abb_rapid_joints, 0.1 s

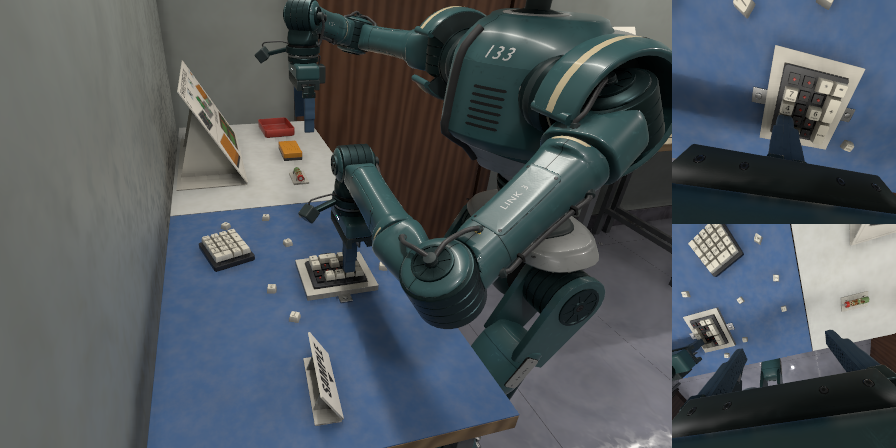R joints 87 70 -72 125 -82 103 -123, 352 -283 246, 0 0 -100, -1 -100 0, 110. L joints 56 18 -82 112 -121 98 89, 324 9 47, -1 0 -100, 1 -100 0, 0. Torso joints 412. Base. Camera 536 677 540, -23 -84 -50, -97 25 3
T_ROB_R: MoveAbsJ [87.0,70.3,-72.5,125.4,-81.9,102.6,-123.5], vmax, fine, tool0;
T_ROB_R: g_MoveTo 110.0;
T_ROB_L: MoveAbsJ [56.5,18.2,-82.2,111.6,-120.6,97.9,89.5], vmax, fine, tool0;
T_ROB_L: g_MoveTo 0.0;
Set_torso [411.7];
Set_base [0.0,0.0,0.0];

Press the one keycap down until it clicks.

T_ROB_R: MoveAbsJ [87.0,70.2,-72.5,125.2,-82.0,102.6,-123.7], vmax, fine, tool0;
T_ROB_L: MoveAbsJ [55.8,18.2,-82.9,110.6,-121.4,96.9,88.9], vmax, fine, tool0;
Set_base [0.1,-0.1,0.0];
